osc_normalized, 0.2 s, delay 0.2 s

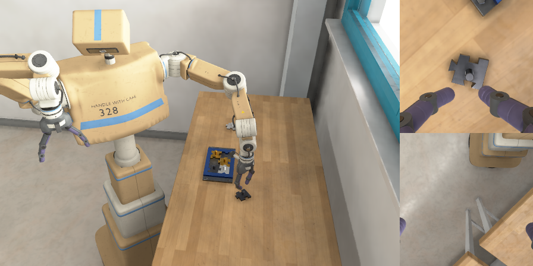R 304 -274 436, 0 0 -100, 0 100 0, 126, tips 0 -74 146, 0 74 147. L 464 360 81, 0 0 -100, -24 97 0, 25, tips 0 21 146, 0 -20 147. Base. Camera 1282 -319 1186, -68 39 -62, 50 86 -1

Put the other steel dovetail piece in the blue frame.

[0.000, 0.000, 0.000, 0.000, 0.000, 0.000, -1.00, 0.000, 0.000, 0.000, 0.000, 0.000, 0.000, -0.004, 0.005, -0.058, 0.000, 0.000, 0.000, 0.83, 0.000, -0.028, -0.009, 0.000, 0.032, -0.009, 0.000, 0.000, 0.000]
